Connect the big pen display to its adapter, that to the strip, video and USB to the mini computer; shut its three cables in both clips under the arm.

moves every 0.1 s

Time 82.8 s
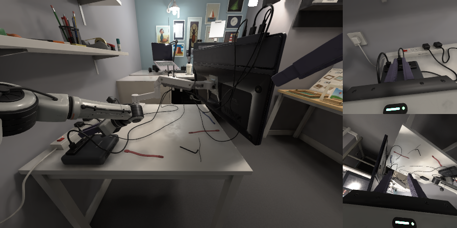C526 R561507310488566574407518469056e611485202 L398573351407537500500500600017e417520297 E507526

L488504498
hold
L500500500
hold
hold
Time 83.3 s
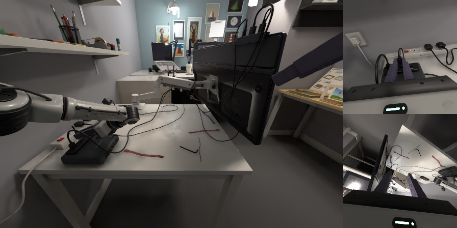C526 R561507310488566574407518469056e611485202 L395574350407537500500499600017e414519296 E507526

hold
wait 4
L501502500497500500500
L502504501494501500500
L502505501493501501500
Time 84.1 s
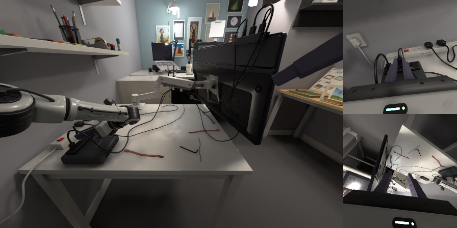C526 R561507310488566574407518469056e611485202 L395575350407537499501505600017e416520296 E507526

L502505501494501501500
hold
hold
hold
L499501500
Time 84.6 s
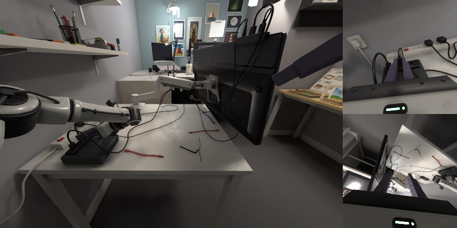C526 R561507310488566574407518469056e611485202 L396576350407536498502509600017e417521297 E507526

L499503500
L499503500
hold
L499501501
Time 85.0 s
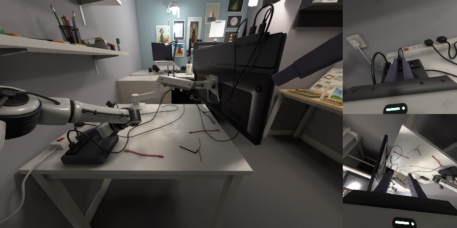C526 R561507310488566574407518469056e611485202 L395577350407536498501509600017e417522297 E507526

hold
L500502501503499503500
L501503500505500505500
L501503499506500506500
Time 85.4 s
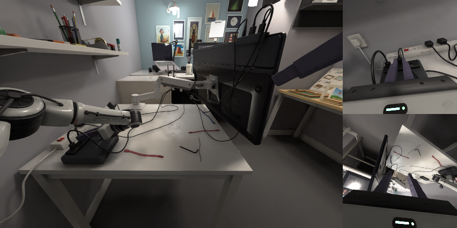C526 R561507310488566574407518469056e610485202 L396577350405533498500506600017e418523298 E507526

L501504499506500506500
L501507499504500504500
L500510499
L500511499
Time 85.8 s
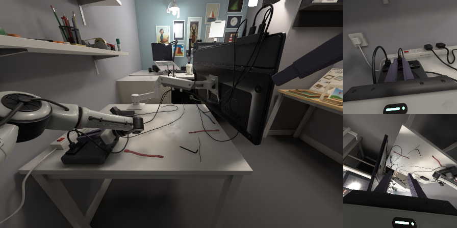C526 R561507310488566574407518469056e610485202 L396579350403526500500499600017e419525299 E507526

L500510500
L500509500
L500508500
L500504500499500497500
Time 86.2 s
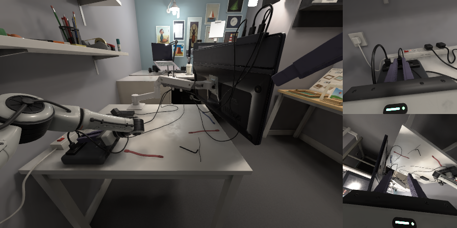C526 R561507310488566574407518469056e610485202 L396579350403525500500499600017e420526299 E507526

L500500500
L500499500
hold
hold
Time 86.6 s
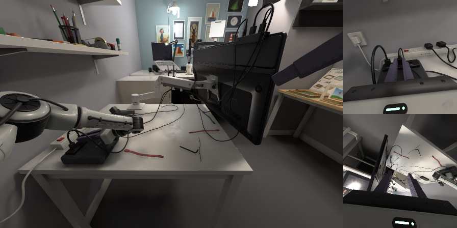C526 R561507310488566574407518469056e611485202 L396579350404528500500500600017e419525299 E507526

L500499500500500500512
hold
hold
hold
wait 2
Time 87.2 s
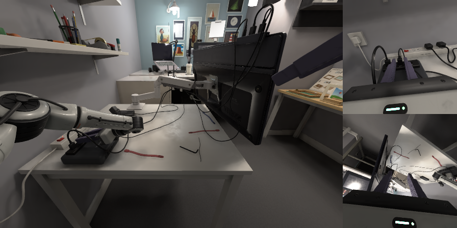C526 R561507310488566574407518469056e610485202 L396579350404528500500499600029e419525299 E507526

L506499500e508495501
L517495499e517491502
L525487500e523487501
L525479500e524482499
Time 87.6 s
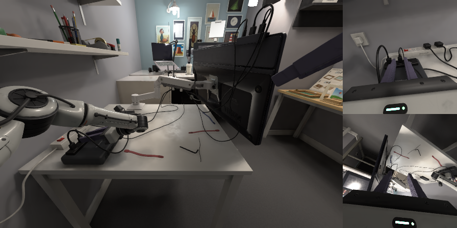C526 R561507310488566574407518469056e611485202 L402576350404527500500500600029e425521299 E507526

L523472500e523478496
L522467500e523476494
L517474500e518481494
L507487500
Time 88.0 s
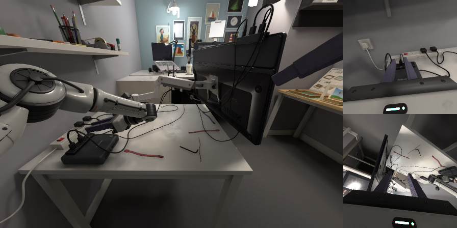C526 R561507310488566574407518469056e610485202 L412564350404528500500499600029e434512297 E507526

L501498500
hold
hold
hold
B502500499
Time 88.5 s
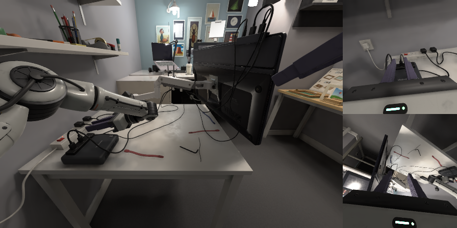C526 R561507310488566574407518469056e611485202 L412563350404528500500500600029e435512297 E507526

B509500493
B521500481
L500501501 B535499469
L501501501 B547498459
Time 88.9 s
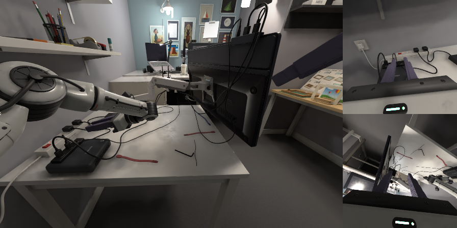C526 R561507310488566574407518469056e611485203 L412563350404528500500499600029e437512300 E507526

R501501501 B555498452
L501500501 B558497449
R501500500 B556497450
B549498456
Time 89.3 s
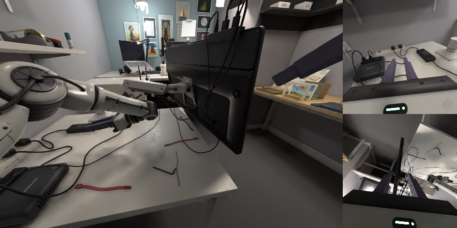C526 R561507310488566574407518469056e611486202 L412563350404528500500500600029e435512297 E507526

R500500499 B539499464
B526499476
B512499489
R499499499 L498499498
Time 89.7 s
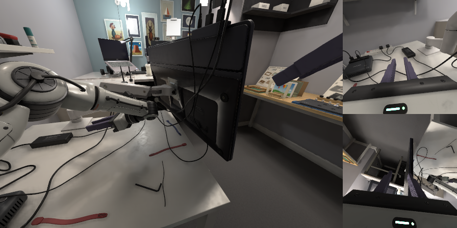C526 R561507310488566574407518469056e611486202 L412563350404527500500500600029e435512297 E507526

hold
hold
hold
hold
hold
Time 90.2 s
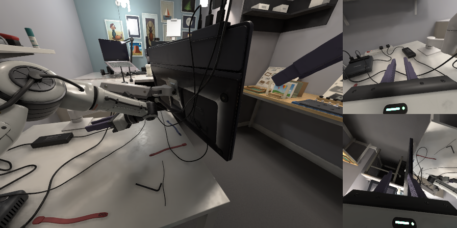C526 R561507310488566574407518469056e611485202 L412563350404527500500500600029e435512297 E507526

L504498506513503498500
L508496512526506495507
L509495513531507493500
L509496513531507491515
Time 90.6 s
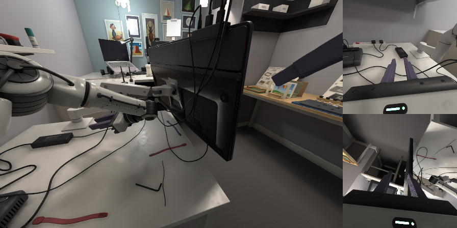C526 R561507310488566574407518469056e611485202 L414562354406531516506468595029e431507295 E507526

L509496513530507490500e487486491
L510495514529506488523
L510494513528506486500
L510495513528506485509
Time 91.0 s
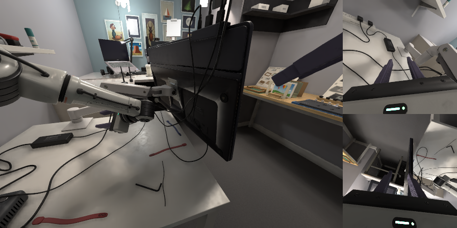C526 R561507310488566574407518469056e611485202 L419560360415534540505429571052e424502291 E507526

L511495513527505483500
L511495513526505482508e481496492
L511495513525506481500e478499492
L511495512524506479508e471509494
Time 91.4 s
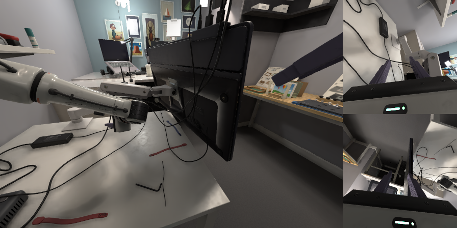C526 R561507310488566574407518469056e611486202 L424557365429534561487408537069e415501287 E507526

L511494512522506478500e469513494
L511494512521506477508
L513495512520506475500e471517494
L512495512519506474503e470522494
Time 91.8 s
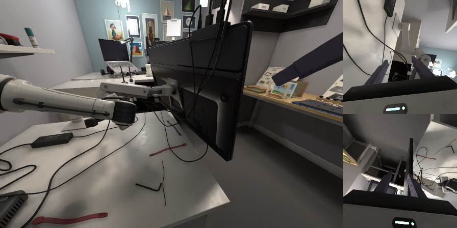C526 R561507310488566574407518469056e611485202 L429555371447534578456411509085e402508285 E507526

L511494512517506474500
L512494511516507473500
L513494511515507472500
L513494510513507472500
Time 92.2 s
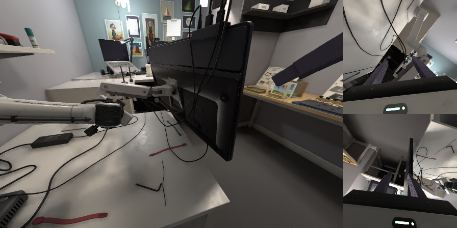C526 R561507310488566574407518469056e611486202 L434552376469530590423436495088e390516281 E507526

L513494510511508471500
L513494510510508470500e479516486
L512493510508508470500
L512493509506509473500
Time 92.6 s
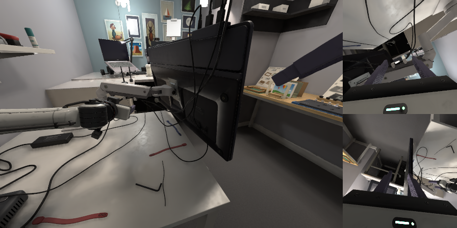C526 R561507310488566574407518469056e611485202 L440549380492525596403477498088e382524275 E507526

L507496505504506483500
hold
hold
hold
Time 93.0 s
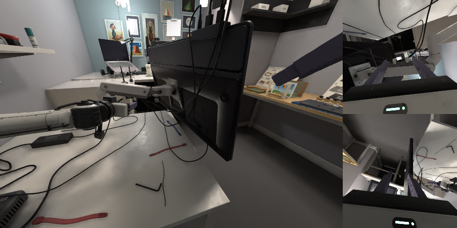C526 R561507310488566574407518469056e611485202 L442548381501522598400492502088e379527273 E507526

hold
hold
hold
L499500499
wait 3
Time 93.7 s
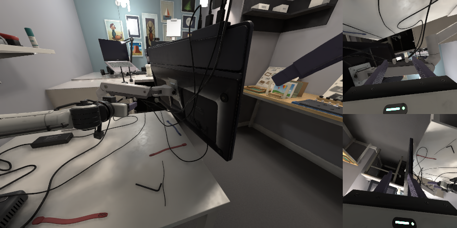C526 R561507310488566574407518469056e611485202 L441548381501522598400492502088e379527273 E507526

L509501509496500500465
L517501517493500499460
L518501519493500499460
L514501519494500500460e520487515
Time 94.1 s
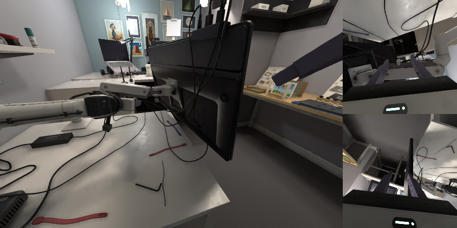C526 R561507310488566574407518469056e611485202 L447549388501531595400493503066e385524279 E507526

L508501520496500500460
L503500518499500500472
L500501511500500500500
hold
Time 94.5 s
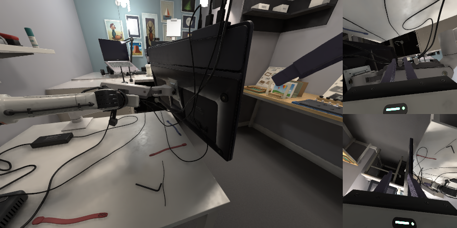C526 R561507310488566574407518469056e611485202 L449549394500533594400493503028e391521283 E507526

hold
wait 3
L499500500500500500497
hold
hold
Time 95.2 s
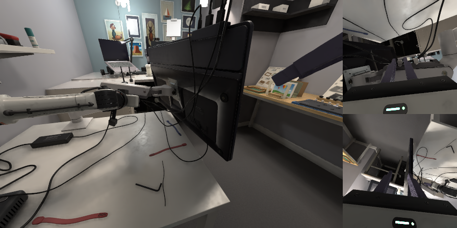C526 R561507310488566574407518469056e611485202 L449549394501533594400493503028e390522283 E507526

L500499500
L500499500500500500497
hold
L500500500500500500497
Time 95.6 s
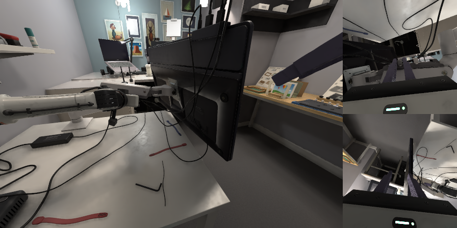C526 R561507310488566574407518469056e611485202 L449548394501533594400493503022e390521283 E507526

hold
L500500500500500500497
hold
L499500500500500500497
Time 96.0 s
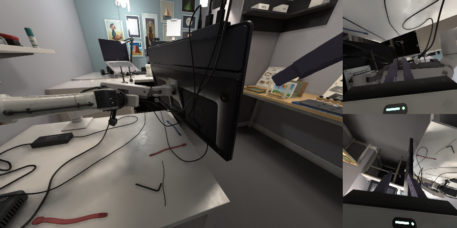C526 R561507310488566574407518469056e611485202 L449548394501533594400493503016e390521283 E507526

L499501501501500500500
L498504503507499501500
L497508505514499501497
L497511506516499500500
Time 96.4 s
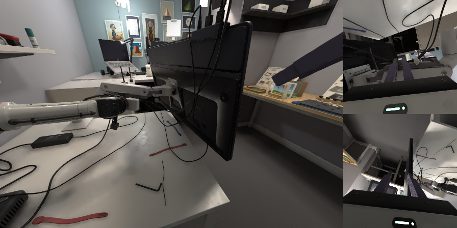C526 R561507310488566574407518469056e610485202 L449549395501521598400492502017e389526284 E507526

L496512507515499500500
L496509506515499501500e503520506
L496508507515499501500
L496508508515499500500
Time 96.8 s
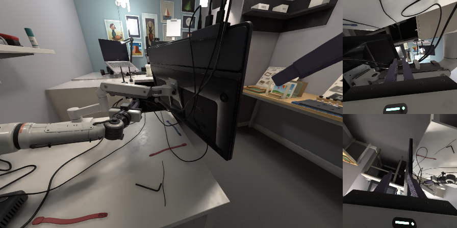C526 R561507310488566574407518469056e610485202 L449553398501497600400492501017e391536286 E507526

L496507508514499500511
L496505504508499500500
L496503501502499500500
hold
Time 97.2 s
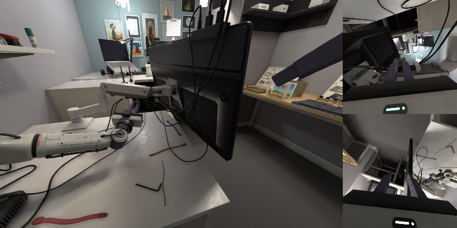C526 R561507310488566574407518469056e610485202 L449554400502482598400492500016e393543288 E507526

hold
hold
L501501500499499500500
L500509499492499500500
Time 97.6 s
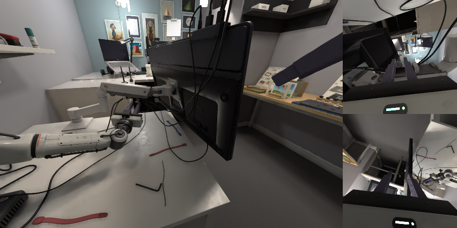C526 R561507310488566574407518469056e611485202 L448555400500483599400492499028e393543288 E507526

L499516496485500500500e494488495
L498513487483500500500e488482490
L499508477483500500500e487480488
L499502468483500500500e484480484
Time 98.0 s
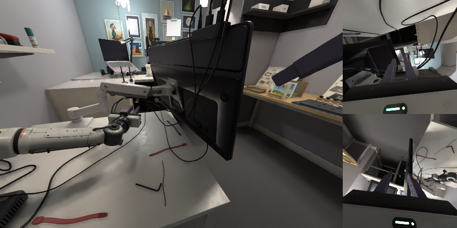C526 R561507310488566574407518469056e611485202 L447560394500507600400492501028e389536285 E507526

L500497464484500500500e484480483
L500498475489500500500
hold
hold
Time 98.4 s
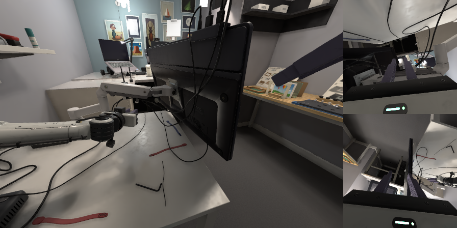C526 R561507310488566574407518469056e611485202 L447560384500522597400492502028e384531280 E507526

hold
L500513496487501503500
L500528491473503505497
L501531489468504505500
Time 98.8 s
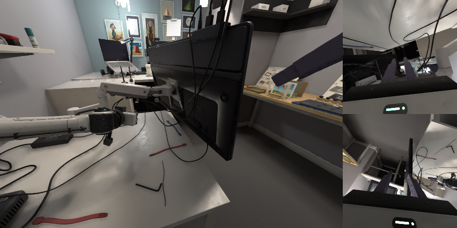C526 R561507310488566574407518469056e611485202 L447566382501541591401489506028e385527280 E507526

L501532490467504504500e514478506
L501532492467505504500
L502529494468505504500
L503527497469506503500
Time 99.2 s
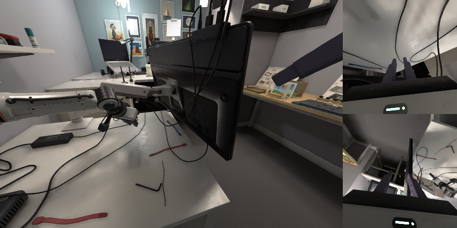C526 R561507310488566574407518469056e611485202 L447579379502579562402488518025e393520285 E507526

L503523501471506502500
L503517503476505501500
L502510503483504501497
L501506504488503501500
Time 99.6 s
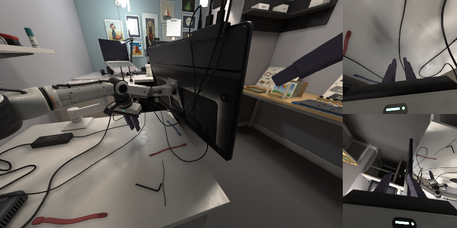C526 R561507310488566574407518469056e611485202 L449586380504596529404495529025e409523295 E507526

L500505505489502501500
L500505505489502501500
L501504503491502501500
hold
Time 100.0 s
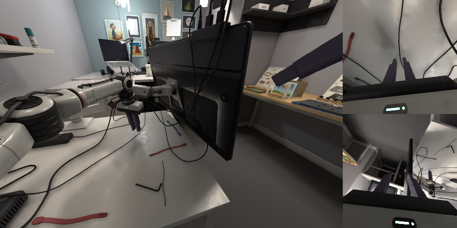C526 R561507310488566574407518469056e611485202 L450589381504599513406500533022e426528301 E507526

L499501501499500500500
hold
hold
hold
